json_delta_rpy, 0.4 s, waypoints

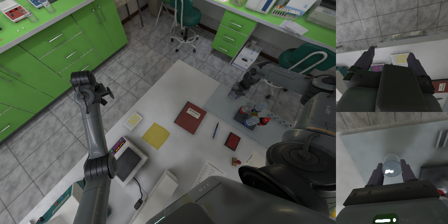R 327 -678 56, 0 0 -100, -90 -43 0, 47. L 662 146 228, 14 10 -98, 4 -99 -10, 94. Camera 208 -28 816, 31 -18 -93, -50 -86 0

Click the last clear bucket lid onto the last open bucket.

{"right": {"position": {"x": -40.5, "y": -2.4, "z": 109.2}, "rotation": {"roll": 1.1, "pitch": 0.2, "yaw": 0.0}, "grip": 0.41}, "left": {"position": {"x": 0.0, "y": -0.4, "z": 0.1}}}
